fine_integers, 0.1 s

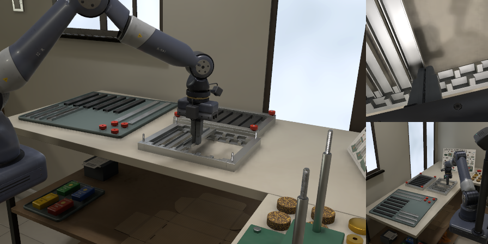R 442 -414 45, -1 1 -100, 1 -100 -1, 1. Base. Camera -505 -889 445, 83 46 -31, 49 -87 1
44158,-41440,4524,-31364,-113,99,102,0,0,0

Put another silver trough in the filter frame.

44166,-41401,4141,-31362,-112,89,2,0,-5,0
